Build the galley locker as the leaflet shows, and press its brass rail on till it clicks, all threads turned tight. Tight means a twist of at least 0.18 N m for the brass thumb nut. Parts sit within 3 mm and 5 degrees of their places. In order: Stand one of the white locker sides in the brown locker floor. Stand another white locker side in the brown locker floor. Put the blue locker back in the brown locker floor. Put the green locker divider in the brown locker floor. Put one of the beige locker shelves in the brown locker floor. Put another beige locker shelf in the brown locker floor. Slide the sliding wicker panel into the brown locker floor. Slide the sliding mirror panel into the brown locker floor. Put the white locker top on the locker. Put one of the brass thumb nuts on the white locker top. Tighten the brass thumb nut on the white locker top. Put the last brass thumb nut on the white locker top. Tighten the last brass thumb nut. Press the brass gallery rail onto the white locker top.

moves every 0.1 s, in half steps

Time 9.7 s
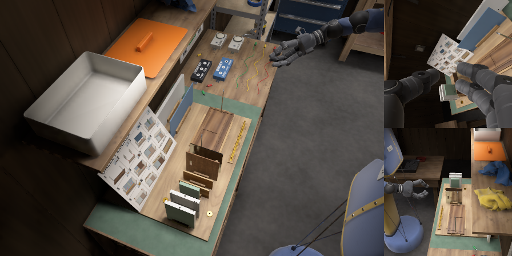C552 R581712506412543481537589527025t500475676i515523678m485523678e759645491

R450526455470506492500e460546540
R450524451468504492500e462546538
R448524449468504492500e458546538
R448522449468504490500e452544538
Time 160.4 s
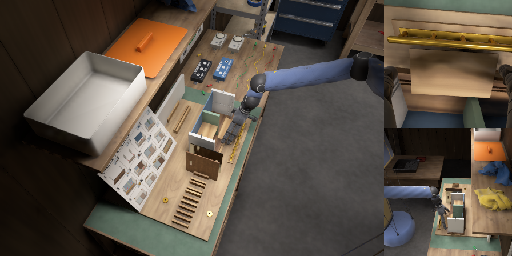C552 R545819494475596512463502407152t500408676i515591678m485608669e670705485

Rm500511492
Rm500509493
Rm500507494
Rm500504497
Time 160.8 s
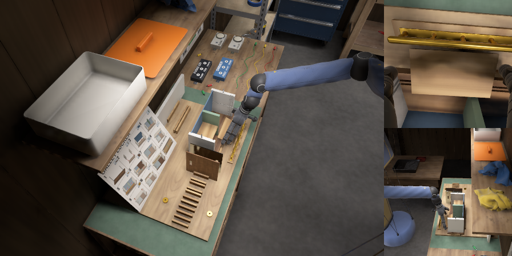C552 R545819494475596512463502407152t500408676i515591678m485620660e670705485

hold
hold
R500498496502502500500m500502499
R500498494500504502500m500502498
R499500490498506504500m500503497
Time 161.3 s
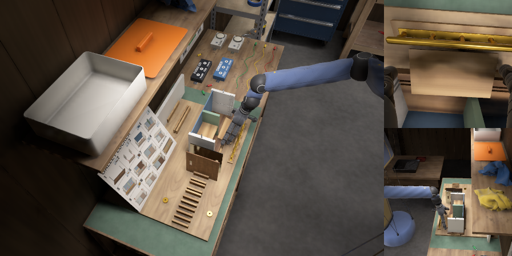C552 R545819494475596512462502408152t500408676i515591678m485624657e670705485

R501502490498506506500m500502498
R501506488498506506500
R501506490500506506500
R500506492500506504500
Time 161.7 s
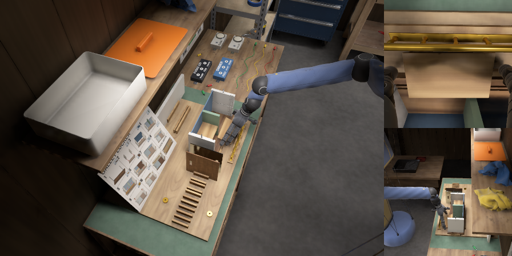C552 R544821492472595512457499410152t500408676i515591678m485626655e673707485

hold
R498500496
R500502496500500502500
R500506496
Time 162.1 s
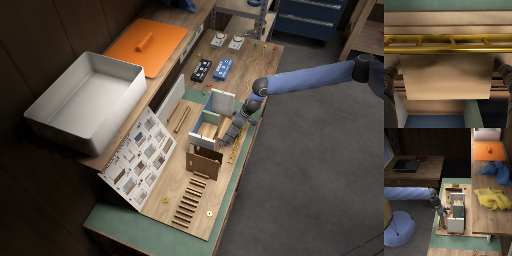C552 R544822492471595512456498410152t500408676i515591678m485626655e673708485

R502508498
R500506496
R502504496
R502502496
